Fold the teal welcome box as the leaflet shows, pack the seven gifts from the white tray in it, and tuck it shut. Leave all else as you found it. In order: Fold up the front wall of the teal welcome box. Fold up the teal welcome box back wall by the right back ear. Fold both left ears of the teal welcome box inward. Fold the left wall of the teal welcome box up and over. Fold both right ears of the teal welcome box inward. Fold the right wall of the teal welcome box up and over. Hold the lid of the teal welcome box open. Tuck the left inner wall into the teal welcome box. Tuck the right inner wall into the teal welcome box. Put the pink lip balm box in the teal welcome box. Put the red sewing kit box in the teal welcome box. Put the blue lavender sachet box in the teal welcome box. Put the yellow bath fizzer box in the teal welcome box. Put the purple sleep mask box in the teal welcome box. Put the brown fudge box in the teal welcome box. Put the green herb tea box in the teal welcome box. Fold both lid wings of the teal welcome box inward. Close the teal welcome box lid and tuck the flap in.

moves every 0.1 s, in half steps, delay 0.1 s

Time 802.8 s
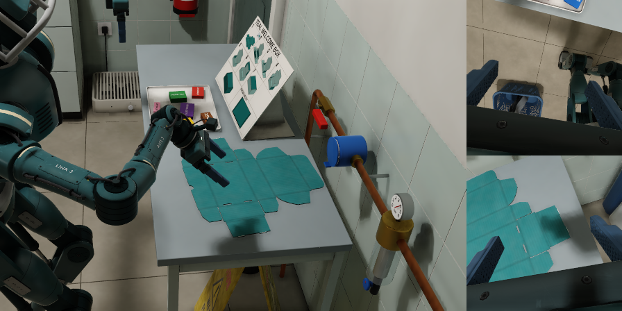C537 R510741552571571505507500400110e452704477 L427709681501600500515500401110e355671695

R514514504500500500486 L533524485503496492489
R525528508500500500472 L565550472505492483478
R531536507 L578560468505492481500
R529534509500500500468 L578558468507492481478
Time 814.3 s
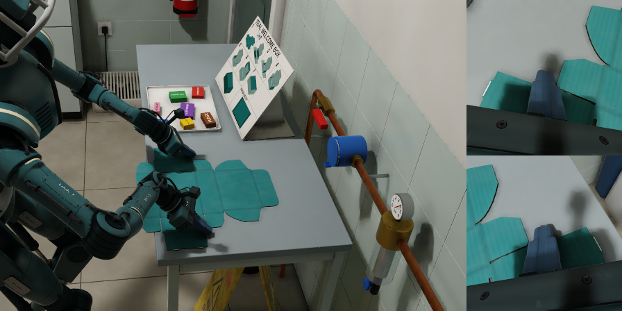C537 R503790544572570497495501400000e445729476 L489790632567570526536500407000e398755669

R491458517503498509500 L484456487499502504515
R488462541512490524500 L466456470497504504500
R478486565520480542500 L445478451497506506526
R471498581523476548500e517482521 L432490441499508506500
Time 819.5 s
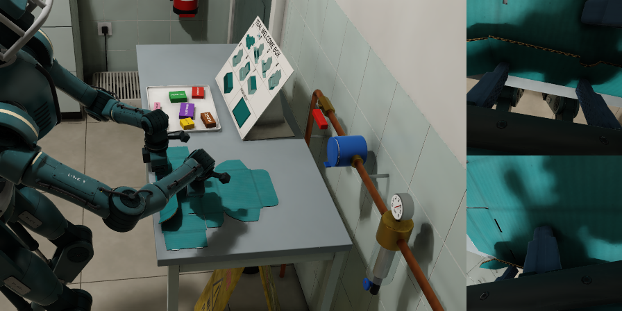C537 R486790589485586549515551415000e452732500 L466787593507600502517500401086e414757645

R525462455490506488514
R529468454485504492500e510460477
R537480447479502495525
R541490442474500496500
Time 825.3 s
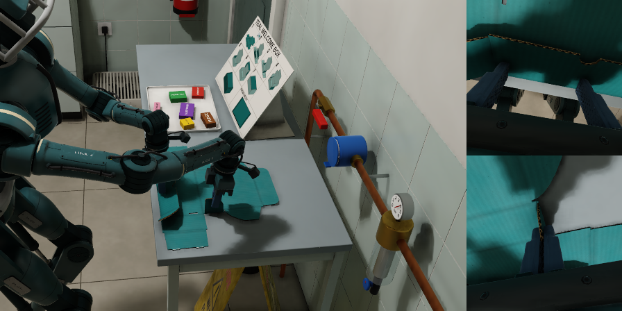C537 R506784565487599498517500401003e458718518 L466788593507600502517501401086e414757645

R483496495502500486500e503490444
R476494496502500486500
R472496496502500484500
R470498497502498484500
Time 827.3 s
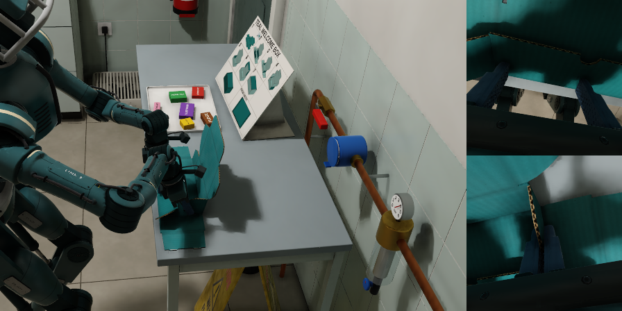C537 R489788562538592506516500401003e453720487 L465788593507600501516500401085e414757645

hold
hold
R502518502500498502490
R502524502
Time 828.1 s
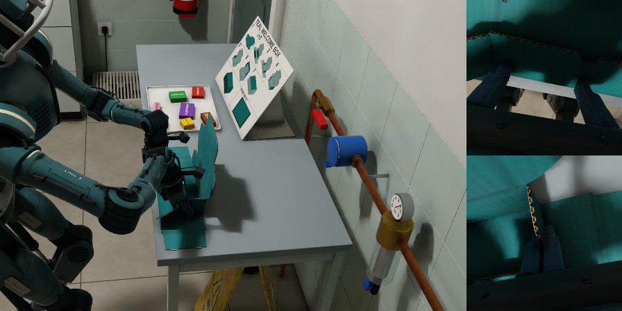C537 R489790562540592506516500401002e453721487 L465788593506600501516500401076e414757645

L486466500e517474523
L486454500498506500504e520466525
L483440503499522496500e526448542
L480432511499538492511e529430559
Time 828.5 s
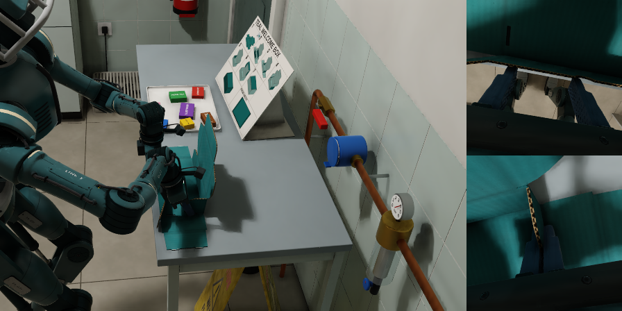C537 R489790562540592506516500401002e453721487 L461780593506600501513500401068e417752650

L484444524500550490500e519420574
L488464537500554490508e502422581
L493484547500556488500e478444578
L498496552500556488509e461468571
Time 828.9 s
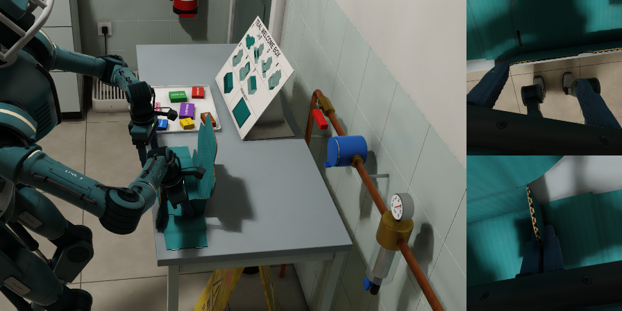C537 R489790562540592506516500401002e453721487 L457768599515599497476500403084e421736665

L500500553500556488500
L498500552500554488508
L498500552498554488500
L498502552498556488509
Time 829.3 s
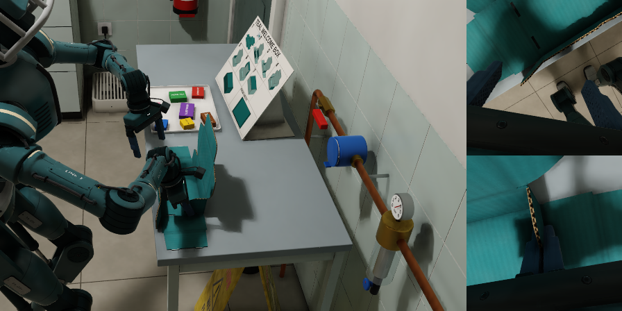C537 R489790562540592506516500401002e453721487 L456768610522597489439505421101e411730680

L498502552500556488500
L499500548500552488500
L501500531501532492500
L502502510500510498500
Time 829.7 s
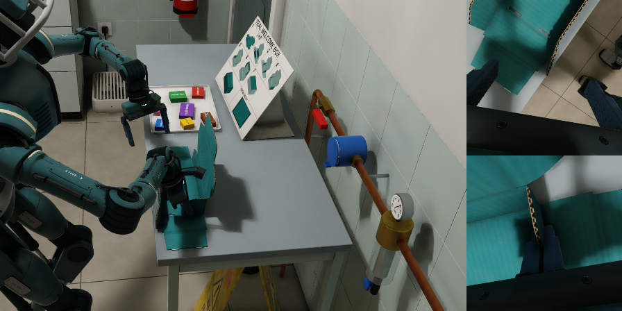C537 R489790562540592506516500401002e453721487 L455767621525595479414512450110e397725691

hold
hold
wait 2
L506504501
L508506499
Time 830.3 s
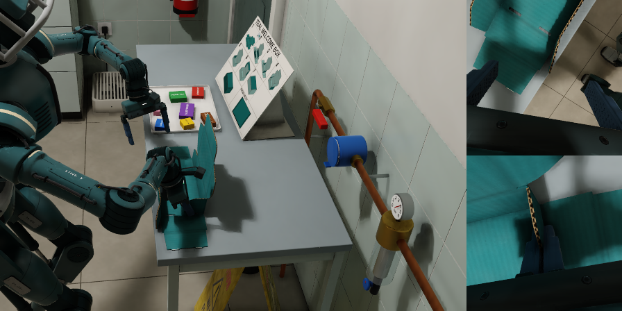C537 R489790562540592506516500401002e453721487 L455767621525594479413512451110e396724692

hold
hold
hold
L504528503
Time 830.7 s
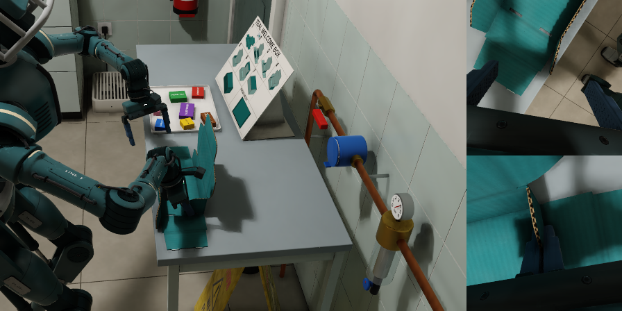C537 R489790562540592506516500401002e453721487 L456768621525594479413512451110e396724691

L506554503
L508566503
L510564504500502500500
L515554506
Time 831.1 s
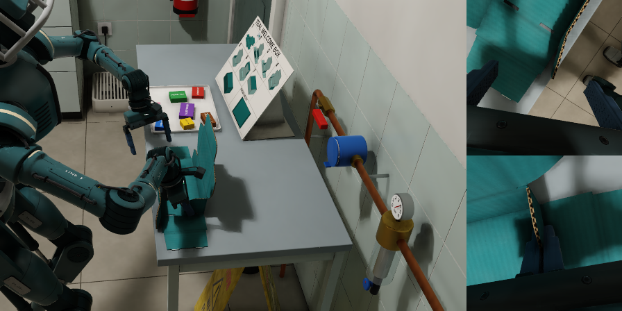C537 R489790562540592506516500401002e453721487 L457778622525595479413512452110e395728691

L523544510
L534526515
L542510519
L552502520
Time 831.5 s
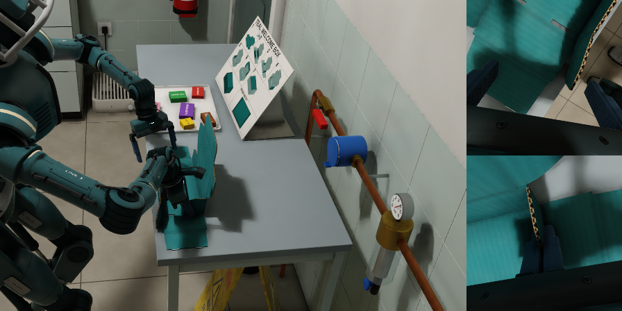C537 R489790562540592506516500401002e453721487 L462786624525595479413512452110e395731689

L556502517
L557502511500502500500
L554502506502506500500
L536500500505514497500
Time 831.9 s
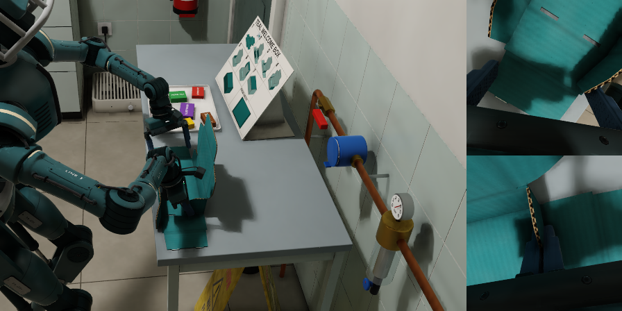C537 R489790562540592506516500401002e453721487 L473786627524595478412512453110e400731686

L518498491507524493496e515492494
L504500486507528493500
L500502486507526495482
L494504487505520497500
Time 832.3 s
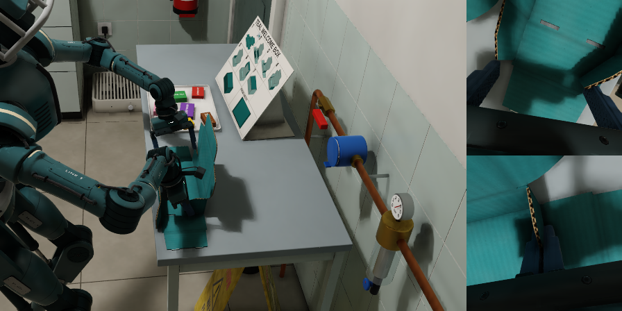C537 R489790562540592506516500401002e453721487 L476785626524595479406517470102e405730684

L490506486503516496479
L487510482498512502500
L487514482493508507480
L491520482490506511500
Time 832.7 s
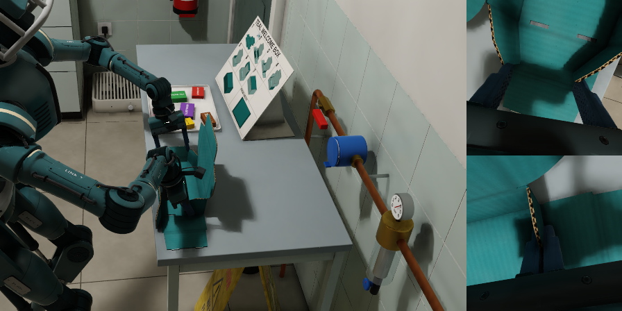C537 R489790562540592506516500401002e453721487 L474784625525594479405520478072e404730685

L497520481489506508481
L501518478489506506500
L506516475489504506482
L509512471487502504500
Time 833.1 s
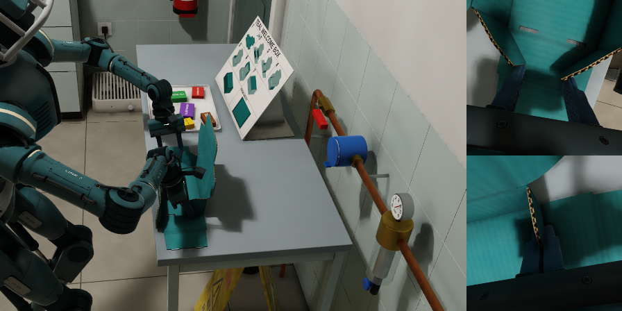C537 R489790562540592506516500401002e453721487 L473786622521594472403515479044e403731685

L509508471490502502500
L505506481494500501500
L506506489
hold
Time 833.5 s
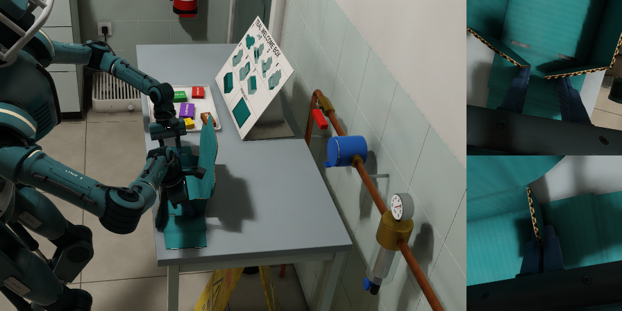C537 R489790562540592506516500401002e453721487 L473787618520592466403513479036e404732683

hold
L513506482498502502503
L522506463498506502500
L521506453500504500500
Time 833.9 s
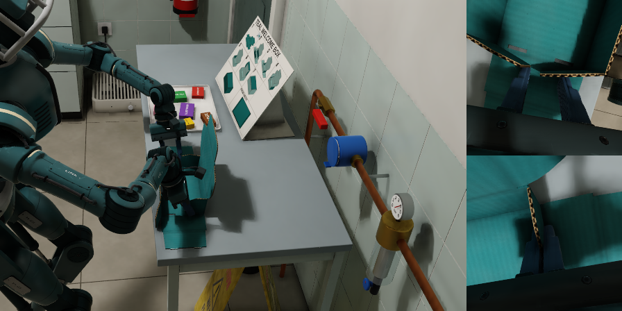C537 R490790562539592506515500401002e453721487 L474787615519592465403512481035e405733682

L518504452500500500517
L515502458
L512502461500498500526
L511502469
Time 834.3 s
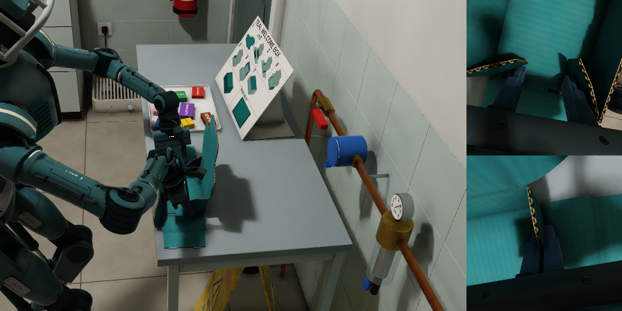C537 R490790562539592506515500401002e453721487 L477787606518592465402512482051e412735676

L508502475500500500511
L507502483498500498500
L506502487499498496495
L514500490502494490500
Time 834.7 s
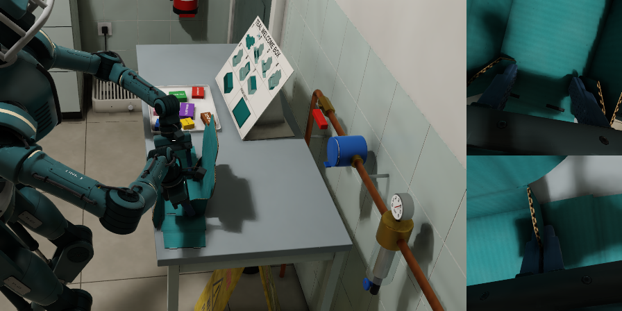C537 R490790562539592506516500401002e453721487 L479787601520592465403514481066e414736672

L522500491503492482492
L525500494503492480500
L521498497502494484500
L514500500502496490500
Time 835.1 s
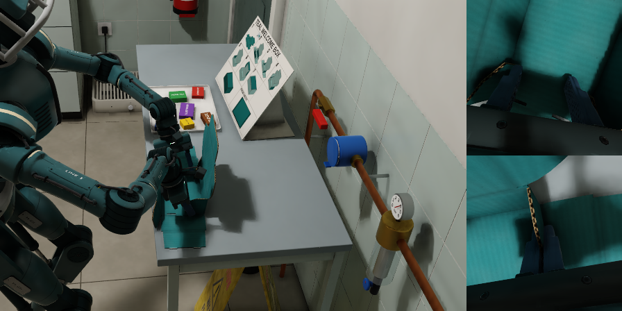C537 R490790562539592506516500401002e453721487 L482787599532589469406526477055e414737672

L504502503498500498493
L489504517498504510500
L477502533497506518490e490480523
L472498548497508520500
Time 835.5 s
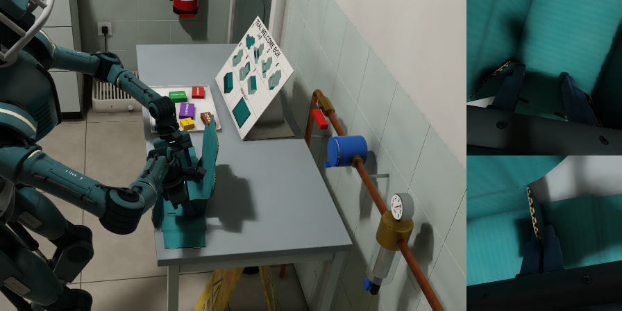C537 R490790562539592506516500401002e453721487 L481786602531590468406524477043e413737673

L473492557497508520490
L480484574496506514492
L487474585493500505495
L489476581489490504500
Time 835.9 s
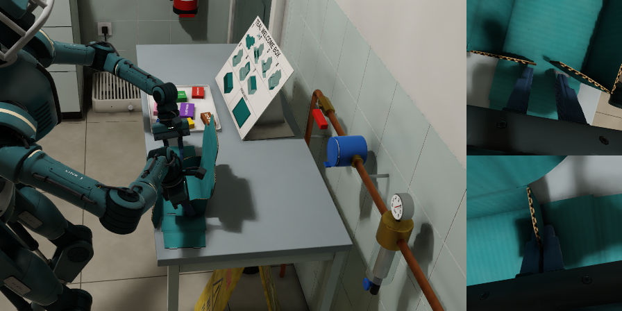C537 R490790562539592506516500401002e453721487 L476783616519591464403513481029e408732681

L494482568487480508495
L498488550484466514500
L500492538483454520497
L499496532482450522500
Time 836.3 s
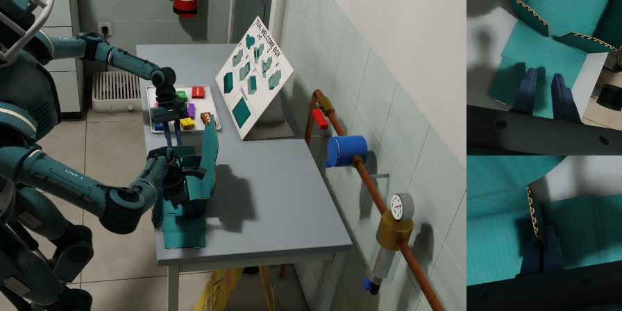C537 R490790562539592506516500401002e453721487 L474779629521588458408503461017e398728689

L499498532481450519496
L499498532481450519500
L501496533483450520497
L501498533483450520500
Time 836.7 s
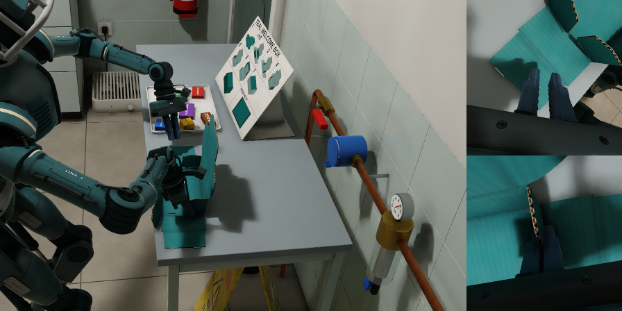C537 R490790562539592506516500401002e453721487 L473777636525585454430483431010e392727692

L499498532481452519500e476486514
L499498534481452519500
L501498535482450522497
L501498535482450522500
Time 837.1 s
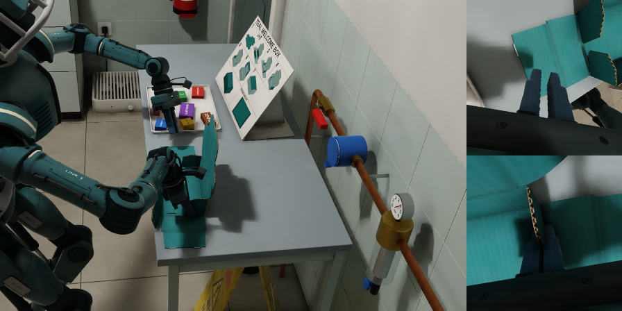C537 R490790562539592506516500401002e453721487 L473776644530583453463464414006e387725695

L501498535483450520495
L501498535481450519500
L499498530483454518500
L501500520490472511500
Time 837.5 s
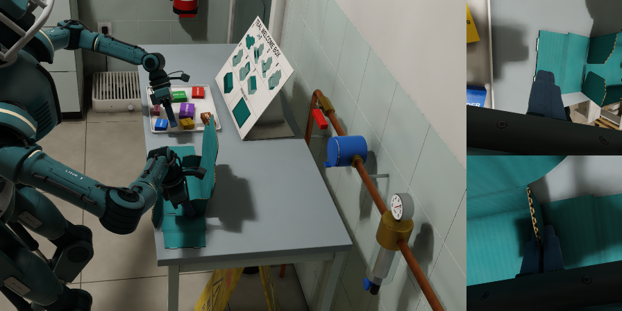C537 R490790562539592506516500401002e453721487 L472775651536581454503449414000e382722697

hold
hold
L502502500500500502500
hold
hold
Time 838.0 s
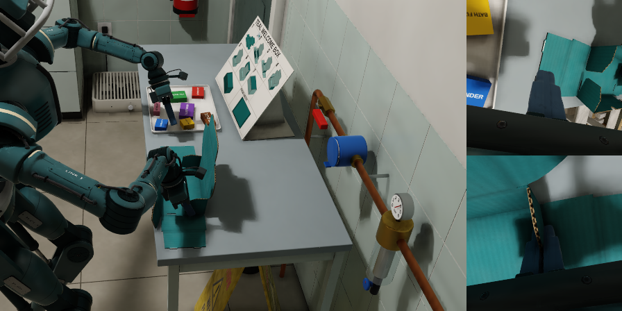C537 R490790562539592506516500401002e453721487 L472775653537581454512447416000e380721698

R494528499505498507500 L518512499500504500500
R494528499511498508500 L531524495500506500500
R494528499515498508500 L526536490500504500500
R494528499515498508500 L512544488500502500500
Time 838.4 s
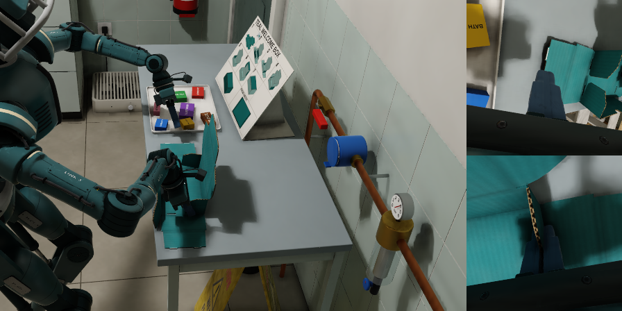C537 R490790562539592511516505401002e452721485 L476778652536581453509447416000e383724696

R494528499511498508500 L504546484
L503540480
L503526478
L504512476
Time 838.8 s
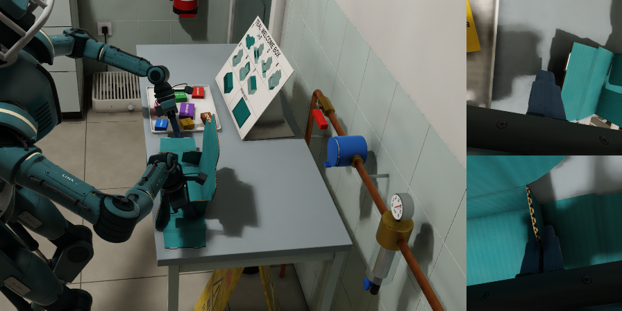C537 R490790562538591517516512402002e451722482 L476786648536581453509447416000e386728694

L506506477
L505504479e510498498
L504504486
R494528499499498506500 L503500492502500500500
